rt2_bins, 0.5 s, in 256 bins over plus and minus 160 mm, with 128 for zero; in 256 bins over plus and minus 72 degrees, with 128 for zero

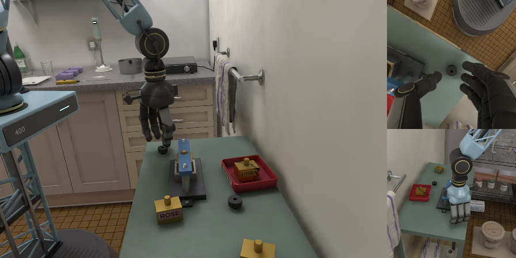R 547 81 60, 0 0 -100, -66 75 0, 44, tips 0 -35 176, 30 33 179, 0 33 178, -30 33 179. Camera 819 -663 403, -21 90 -38, 98 20 -5

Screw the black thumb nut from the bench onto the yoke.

0 128 128 112 128 128 128 181 128 128 128 128 128 128 128 128 128 128 128 128
